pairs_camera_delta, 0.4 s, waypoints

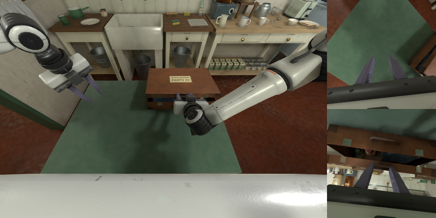R 104 -69 563, -1 -42 91, -100 0 -1, 50. L -303 -58 477, 0 42 91, 65 -69 32, 45. Base. Head 0 55. Camera 560, 0 -57 -82

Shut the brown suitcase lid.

R: position x=+0 y=+8 z=+6 rotation rx=-0.3 ry=+0.4 rz=+0.3 grip=-3 | L: position x=+0 y=+1 z=+0
